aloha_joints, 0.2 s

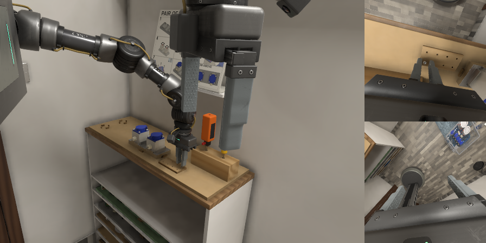R joints -27 136 36 114 -71 35 145, 441 -396 467, 0 0 -100, 0 -100 0, 110. L joints 81 7 -129 49 -52 17 -12, 629 200 51, 0 0 -100, -46 89 0, 18. Torso joints 916. Base. Camera 316 -661 570, 32 88 -35, 95 -32 5
[1.407, 0.121, -2.255, 0.850, -0.911, 0.303, -0.206, 0.16, -0.480, 2.368, 0.634, 1.990, -1.244, 0.617, 2.534, 1.00, 0.916, 0.000, 0.000, 0.000]

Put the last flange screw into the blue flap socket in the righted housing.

[1.375, 0.115, -2.211, 0.799, -0.941, 0.285, -0.256, 0.16, -0.479, 2.368, 0.634, 1.989, -1.245, 0.618, 2.533, 1.00, 0.916, 0.000, 0.000, 0.000]
